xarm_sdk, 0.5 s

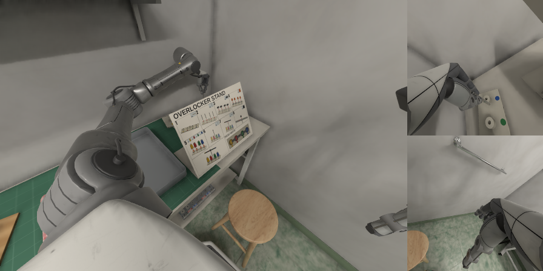R 349 -161 323, 0 0 -100, 54 -84 0, 104, tips 9 -10 133, 25 112 135, 7 113 135, -11 113 131. L 726 541 167, 4 -1 -100, -100 8 -4, 0, tips 17 -40 134, 17 -60 135, 7 -49 68, -11 -47 60. Base. Camera 119 53 552, 56 45 -70, 62 -78 0
right.set_servo_cartesian([349.5, -161.0, 322.7, 179.8, -0.1, 32.7])
right.set_gripper_position(850)
right.move_thumb(8.8, -10.0, 133.1)
right.move_index(24.9, 112.3, 134.9)
right.move_middle(6.5, 112.7, 135.3)
right.move_ring(-11.4, 113.1, 131.3)
left.set_servo_cartesian([726.0, 540.7, 167.2, -177.9, -0.7, -94.4])
left.set_gripper_position(0)
left.move_thumb(16.9, -40.3, 134.1)
left.move_index(17.4, -59.8, 135.5)
left.move_middle(7.0, -48.5, 67.7)
left.move_ring(-11.2, -46.7, 59.9)
base.move(0.0, 0.0, 0.0)

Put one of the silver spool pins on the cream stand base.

right.set_servo_cartesian([349.4, -161.0, 322.7, 179.9, -0.1, 32.7])
right.move_thumb(8.8, -9.9, 133.1)
right.move_index(24.9, 112.2, 134.9)
right.move_middle(6.5, 112.7, 135.4)
right.move_ring(-11.4, 113.0, 131.4)
left.set_servo_cartesian([773.0, 556.2, 123.8, -177.2, -0.1, -89.4])
left.move_thumb(14.9, -49.3, 131.1)
left.move_index(18.8, -51.4, 132.7)
left.move_middle(7.0, -48.5, 68.3)
left.move_ring(-11.2, -46.6, 59.6)
base.move(0.0, -0.1, 0.0)
